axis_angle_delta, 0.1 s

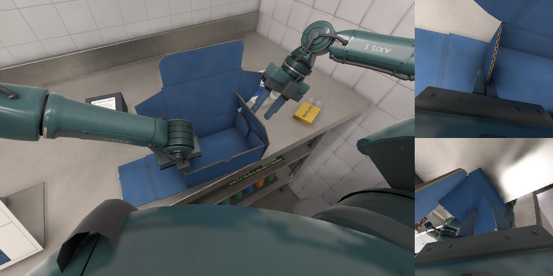R 398 -332 133, 1 49 -87, -41 -79 -45, 37. L 412 -78 18, 34 -1 -94, -2 -100 0, 2. Base. Head -24 51. Camera 97 -30 509, 57 -26 -78, -41 -91 0

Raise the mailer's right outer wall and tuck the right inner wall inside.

right position: 0.2 1.1 -0.4; rotation: 0.02 -0.48 0.88 8.7; gripper: 4.4
left position: 0.0 0.1 -0.9; rotation: 0.85 -0.49 0.21 0.4; gripper: 0.0
base: 0.0 0.0 0.0
